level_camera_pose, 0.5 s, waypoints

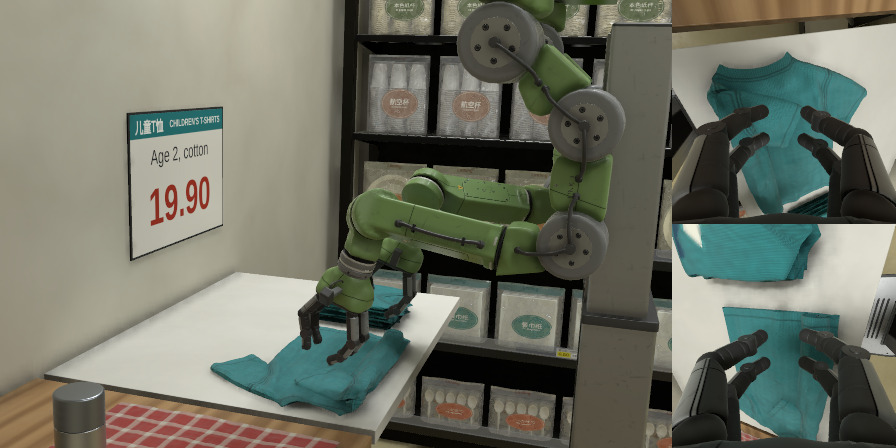R 102 459 1526, -31 94 10, 90 33 -29, 34, tips 18 -25 147, 18 25 147, -18 25 147, -18 -25 147. L -6 458 1261, -29 94 15, -83 -33 45, 34, tips 18 26 146, 18 -25 146, -18 -25 146, -18 25 146. Base. Camera 544, 1 19 98, 100 -3 0
R526615631469594510590533471034t500500500i500500500m500500500r500500500 L498614565471594515417467545034t500500500i500500500m500500500r500500500 B500500500

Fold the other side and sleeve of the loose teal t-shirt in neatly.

R513615636482598507593519470032t500501500i500499500m500498500r500501500 L483614575484598511421480558030t500497500i500504499m500504499r500496499
